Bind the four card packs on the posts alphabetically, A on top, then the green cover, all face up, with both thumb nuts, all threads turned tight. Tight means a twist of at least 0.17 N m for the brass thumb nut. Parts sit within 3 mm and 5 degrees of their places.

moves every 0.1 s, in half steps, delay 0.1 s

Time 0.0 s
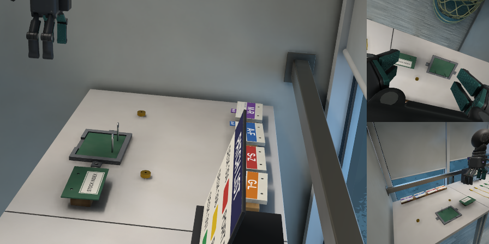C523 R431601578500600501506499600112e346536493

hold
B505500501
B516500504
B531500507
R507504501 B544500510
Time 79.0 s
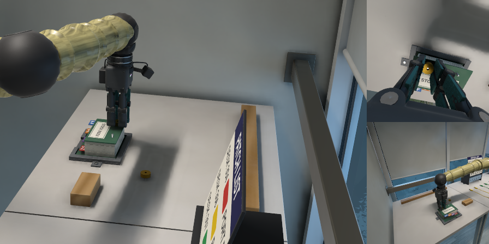C523 R467655615500600500478500402021e438583500

R500500500500604500500e492474507
R500500500499604498500
R500500500499604498500e493472508
R500500500499606498500
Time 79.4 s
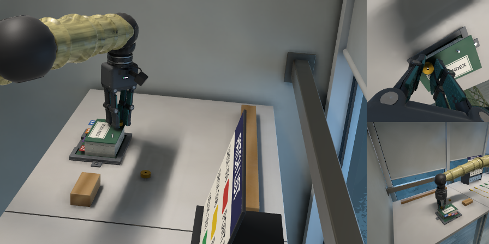C523 R467655615500600500415500447021e436577501

R500500500499606498500e491470508
R500500500499606498500
R498500501501606497500e490470510
R498500501499604498500
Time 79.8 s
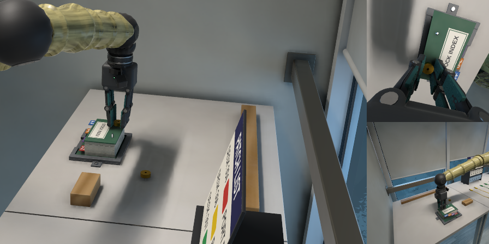C523 R467655615499600500403499524021e434571503

R500500500499604498500e489466513
R500500500499606498500
R500500500499606498500e487462517
R500500500499604498500e487464517
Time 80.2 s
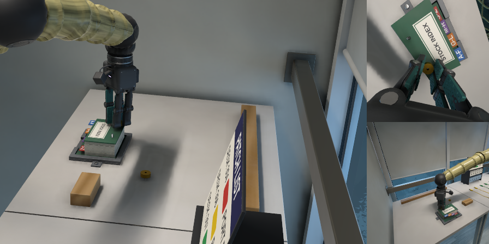C523 R467655615499600500449500586021e432563506

R500500500499606498500e486460520
R500500500499606498500e483456523
R500500500499608498500e483454526
R500500500499610498500e480452530
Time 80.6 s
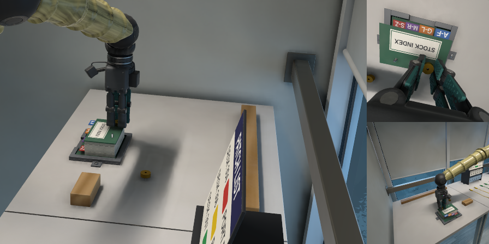C523 R467655615499600500527500596021e429555510

R500500500499610498500e479450532
R500500500499610498500e478448538
R500498500499612498500e475444542
R500498500499606498500e475446544
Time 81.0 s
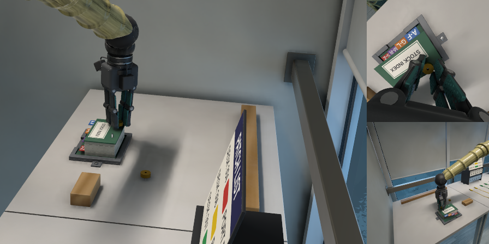C523 R467655615499600500589500545021e424544516

R500498500499584498500
R498498501499558498510e476456543
R500498500497532499500
hold
